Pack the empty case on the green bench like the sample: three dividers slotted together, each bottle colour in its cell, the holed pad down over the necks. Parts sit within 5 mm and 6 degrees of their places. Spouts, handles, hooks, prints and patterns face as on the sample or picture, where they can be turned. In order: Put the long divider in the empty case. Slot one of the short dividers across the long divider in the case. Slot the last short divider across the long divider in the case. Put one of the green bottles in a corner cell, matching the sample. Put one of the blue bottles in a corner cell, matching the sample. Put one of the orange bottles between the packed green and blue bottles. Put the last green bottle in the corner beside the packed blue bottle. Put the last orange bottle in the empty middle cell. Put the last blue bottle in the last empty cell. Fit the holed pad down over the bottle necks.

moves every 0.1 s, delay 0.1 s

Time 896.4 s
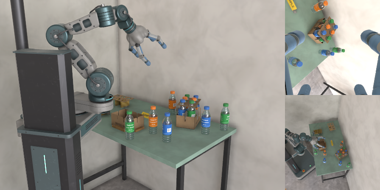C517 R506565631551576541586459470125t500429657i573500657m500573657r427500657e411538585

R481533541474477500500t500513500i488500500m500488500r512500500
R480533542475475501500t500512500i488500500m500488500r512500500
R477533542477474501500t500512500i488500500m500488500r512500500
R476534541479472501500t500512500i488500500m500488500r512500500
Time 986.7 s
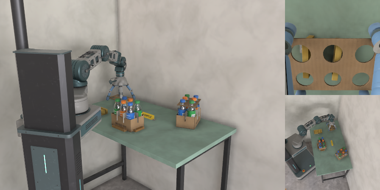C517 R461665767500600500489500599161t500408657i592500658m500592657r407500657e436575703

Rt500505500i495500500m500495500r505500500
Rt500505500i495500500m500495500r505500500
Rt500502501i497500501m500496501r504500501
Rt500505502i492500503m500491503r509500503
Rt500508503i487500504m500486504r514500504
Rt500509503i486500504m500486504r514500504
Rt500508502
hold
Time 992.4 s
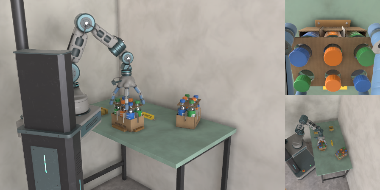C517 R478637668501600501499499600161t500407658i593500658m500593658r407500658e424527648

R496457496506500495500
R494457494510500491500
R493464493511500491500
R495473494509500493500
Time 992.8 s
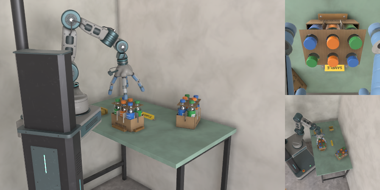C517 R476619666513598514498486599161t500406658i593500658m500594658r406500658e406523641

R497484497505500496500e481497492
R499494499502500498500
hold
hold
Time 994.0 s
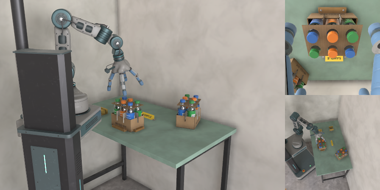C517 R475615666517597518497482598161t500406658i593500658m500594658r406500658e401522639

hold
hold
hold
hold
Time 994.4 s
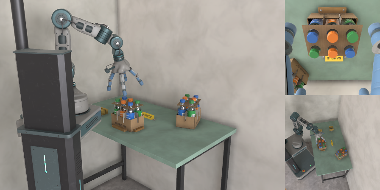C517 R475615666517597518497482598161t500406658i593500658m500594658r406500658e401522639

done
